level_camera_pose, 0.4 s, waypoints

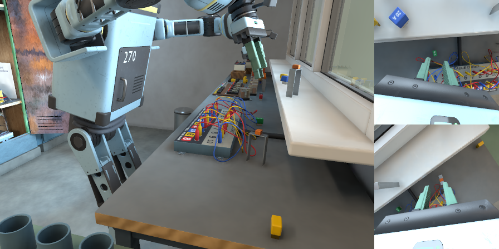R 198 65 723, 32 91 -27, -62 -1 -78, 32. L 291 137 1051, 27 94 -18, -55 0 -84, 31. Base. Camera 347, 1 32 95, 100 -2 0
R550516431532591473438499422032 L573534513527594482445500416031 B500500500

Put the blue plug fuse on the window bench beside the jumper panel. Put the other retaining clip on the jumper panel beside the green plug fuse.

R567511454535588467434498425032 L593526527522593471419500441031
